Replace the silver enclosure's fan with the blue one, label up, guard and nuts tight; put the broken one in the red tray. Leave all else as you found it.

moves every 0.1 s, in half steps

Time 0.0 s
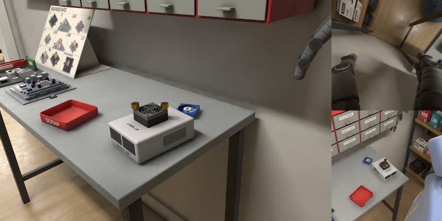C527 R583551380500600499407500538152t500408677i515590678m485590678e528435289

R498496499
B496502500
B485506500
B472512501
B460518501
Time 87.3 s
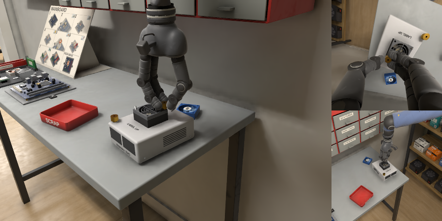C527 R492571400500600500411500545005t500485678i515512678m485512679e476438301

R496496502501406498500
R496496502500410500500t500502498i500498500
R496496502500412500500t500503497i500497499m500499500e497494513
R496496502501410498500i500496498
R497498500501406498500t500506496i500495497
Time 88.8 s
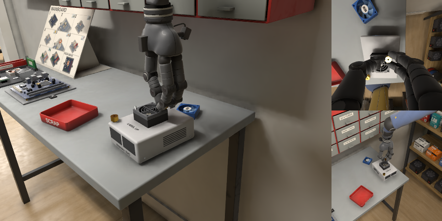C527 R490571401500600500566500425005t500485679i515513680m485513679e459414317

R498500496498398499500t500506496m500499500
R498500496498404499500e492496522
R497498497501414498500e521520487
R500498497503440500500e531530471
R500498497500472500500
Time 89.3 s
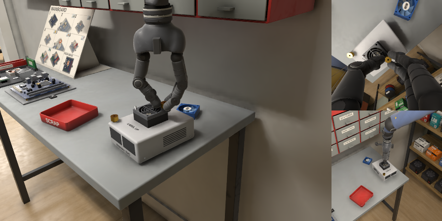C527 R490571401500600501600500496005t500484678i515511679m485512679e458413318

hold
hold
hold
Rt500501500i500500499e516518493
Rt500499500i500499500e523524485
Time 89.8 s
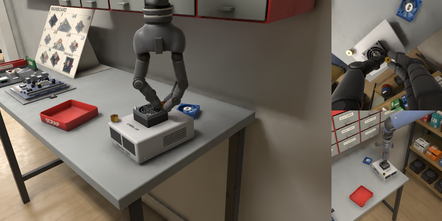C527 R490571401500600500600500499005t500484678i515512679m485512679e459414317

R498496499t500498500i500501500m500501500e521524487
R498496499500506500500t500497500i500502500m500503500e520522488
R497496500500532500500t500497500i500504500m500505500e521524487
R497496500500562500500t500493499i500510499m500510499
R497496500500584500500t500495499i500512499m500512499
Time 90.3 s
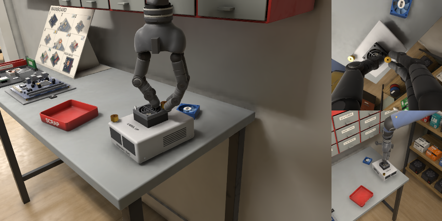C527 R490571401500600500597500475014t500479678i515516679m485516679e463420312

R499496502500596500500m500507499
R499496502500600500500i500503500m500502500
R499496502499602502500i500499500
R499496502500602503500t500501500
R500496500500602500500
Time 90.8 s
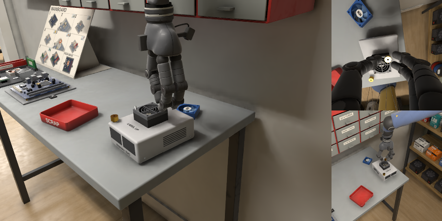C527 R490571401499600500538500407024t500476677i515523678m485522678e470428307

R501498498500600500500
R500498500500594500500
R498496499500588500500e514522496
R498496499499588502500
R500496497499592502500
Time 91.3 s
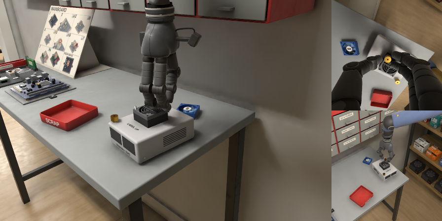C527 R491571401500600500452500412023t500477677i515522678m485522678e474434303

R500498497500596500500
R500496497500598500500
R498496496500596500500
R497496497500596500500
R497498497499598502500
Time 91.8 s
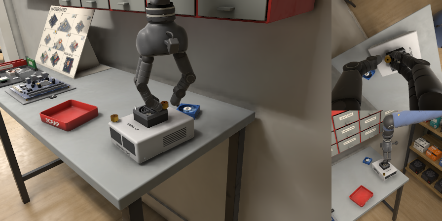C527 R491571401500600500401500484023t500477677i515522678m485522678e478441299

R498498496500598503500
R497498495500596500500
R495498496500596500500e515532492
R496496499500598500500
R497498497499598502500
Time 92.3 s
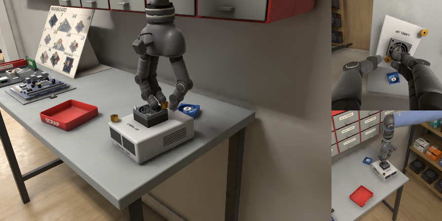C527 R491571400500600500427500569023t500477677i515522678m485522678e481448297

R495498496500596503500
R494498498502596501500
R494496498500598500500e511528496
R496496499499598502500
R496498499499596502500
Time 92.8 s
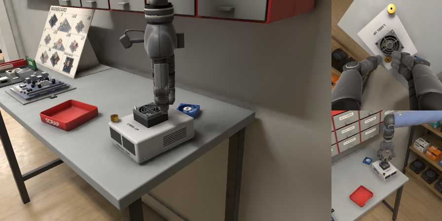C527 R491571400500600500510500599023t500477677i515522678m485522678e483454295

R494498501500590500500e498494506
R494496501500582500500e490474510
R494494501500558500500
R496496499500526500500
hold
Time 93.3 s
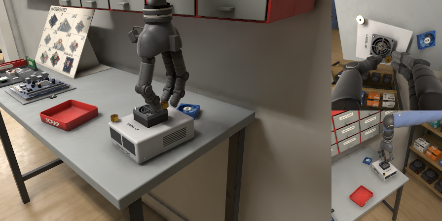C527 R490571400500600500566500576023t500477677i515522678m485522678e482451296

hold
R498496499t500502500i500499500m500499500
Rt500506500i500495500m500495500
hold
Rt500506500i500495500m500495500
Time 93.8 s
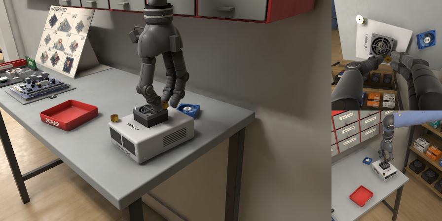C527 R490571400500600500565500576015t500481677i515519678m485519678e482451296

Rt500506500i500495500m500495500
Rt500506500i500495500m500495500
Rt500500499i500495500m500495500
Ri500500499m500498500
Rt500506498i500497499m500498499
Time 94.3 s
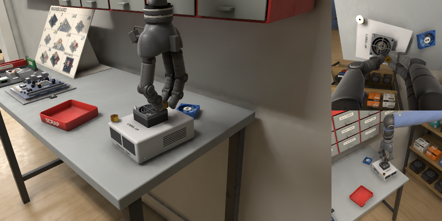C527 R490571400500600500565500576009t500483677i515515679m485514679e482451296

Rt500510497i500495498m500496498
hold
R498496499500480500500
R500496500501450498500
R500496500501426498500
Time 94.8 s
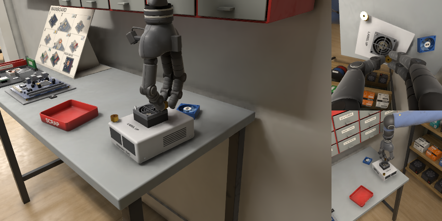C527 R490572400500600500551500586006t500486677i515514678m485513678e482450296

R500496500501412498500
R500496500500406500500
R500496500500404500500
R499496502501404498500
R499496502501404498500
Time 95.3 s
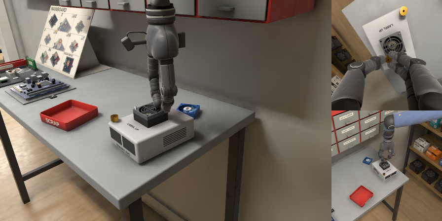C527 R491571400500600500469500595006t500486677i515514678m485513678e479444298

R499496502500402497500
R497496503500402497500
R496496502501400498500
R496496502500400500500
R496496502500400500500
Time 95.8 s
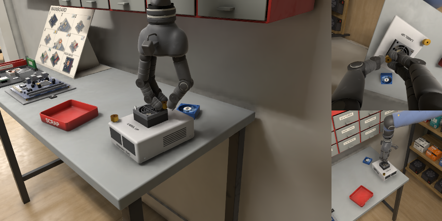C527 R492571400500600500405500533005t500485677i515514678m485513678e475436302

R496496502501400498500
R494496501501398498500
R494496501501398498500
R494496501501400498500
R494496501501400498500
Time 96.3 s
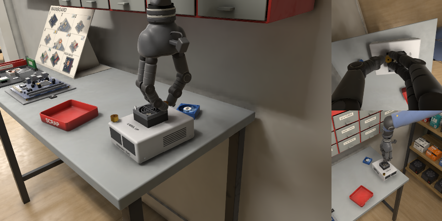C527 R492571401500600500418500443005t500486677i515514678m485513678e470428307

R493496499500400497500
R494496498498400499500
R494496498500400500500
R494496498501398498500
R495496496501400498500
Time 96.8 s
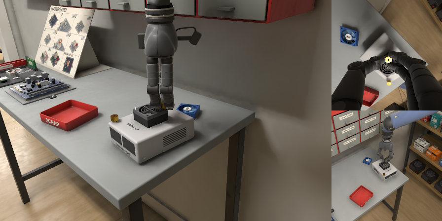C527 R491571402500600500498500400005t500486677i515514678m485513678e463419313

R495496496501400498500
R495498496501396498500
R497498497500396497500
R497496497498396499500
R498496496500400500500e485490524
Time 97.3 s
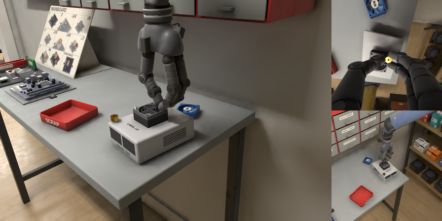C527 R490571401500600500581500442005t500486677i515514678m485513678e455411322

R498498496501410498500e520518485
R500496497501430498500e543540460
R500494497500464500500e538538467
R498494499500490500500e527528480
R499490502e519520487
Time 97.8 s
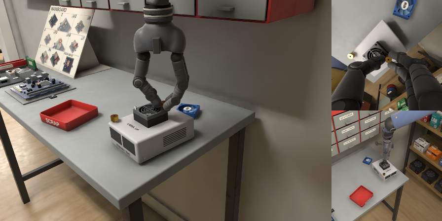C527 R490571401499600500599501489005t500486677i515514678m485513678e460416315

R499490502e517520488
R498492499i500496498e517522488
R498492499e516520490
Rt500505498i500497499m500498499e513514497
hold
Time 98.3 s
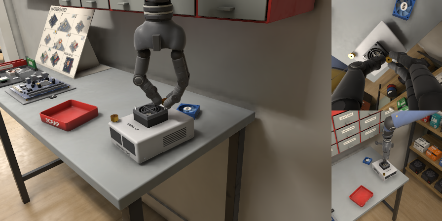C527 R490570401500600500599500489005t500487677i515515678m485514678e463419311

hold
hold
R491482492500510500500i500496498
R481470482500524500500
R461474462500550500500
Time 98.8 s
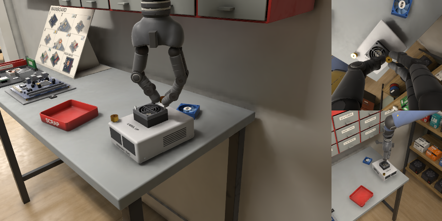C527 R489567399500600500598500480006t500487677i515515678m485514678e463418308

R442490444500576500500
R438504441500586500500t500505498i500495499m500496499
R441514446499582502500t500506498
R460532467499552502500i500495498
R483546489499520502500
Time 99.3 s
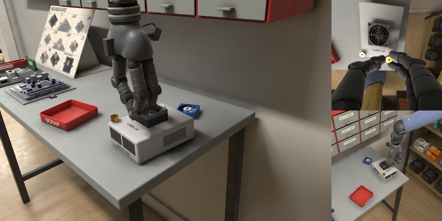C527 R475570386501600501565500424005t500487677i515515678m485514678e467424292

R496550499i500494498m500495498
R498540499
R498520499
R497504497
hold
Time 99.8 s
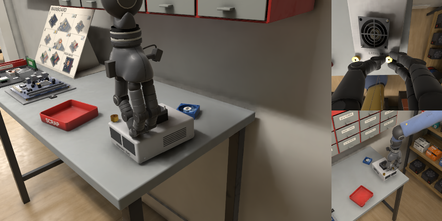C527 R475579386500600500564500423005t500487677i515515678m485514678e470428295

hold
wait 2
R497496500
R499496502
hold
hold
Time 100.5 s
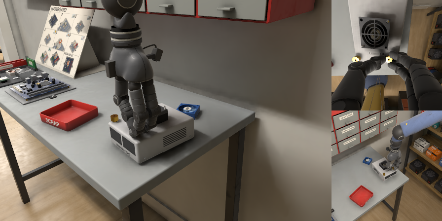C527 R475579386500600500564500423005t500487677i515515678m485514678e470428296

hold
Rt500503499i500497499m500498499
Rt500501500i500499500m500499500
Rt500499500i500501500m500501500
Rt500497500i500503500m500503500
Rt500496500i500504500m500504500
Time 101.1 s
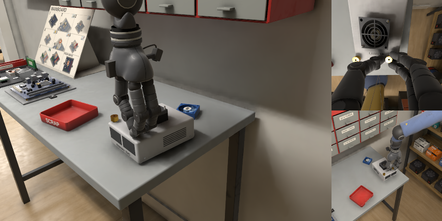C527 R475579386500600500564500423009t500484677i515517679m485515678e470428296

Rt500492500i500508500m500508500
Rt500492500i500509500m500510500
Rt500494499i500508499m500509500
Rm500507500
hold
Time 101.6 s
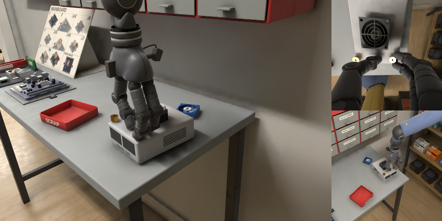C527 R475579386500600500564500423028t500476677i515527678m485527678e470429296

hold
Rm500500499
Ri500499500m500499500
Ri500498500m500498500
Rm500498500
